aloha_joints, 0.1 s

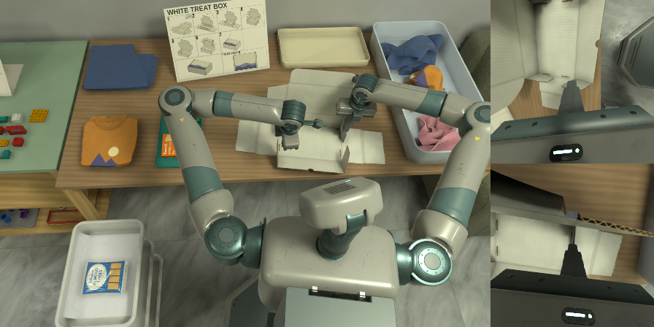R joints 105 29 -108 98 94 -74 66, 655 -129 844, 15 1 -99, 3 -100 0, 0. L joints 97 32 -88 127 82 -92 16, 526 100 884, 28 0 -96, -94 -21 -28, 0. Torso joints 560. Base. Camera -260 169 1981, 53 5 -85, 11 -99 1
[1.692, 0.556, -1.538, 2.211, 1.426, -1.611, 0.287, 0.00, 1.832, 0.501, -1.890, 1.705, 1.639, -1.291, 1.151, 0.00, 0.560, 0.000, 0.000, 0.000]

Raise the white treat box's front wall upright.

[1.703, 0.596, -1.554, 2.278, 1.386, -1.612, 0.153, 0.00, 1.816, 0.497, -1.897, 1.694, 1.634, -1.282, 1.145, 0.00, 0.560, 0.000, 0.000, 0.000]
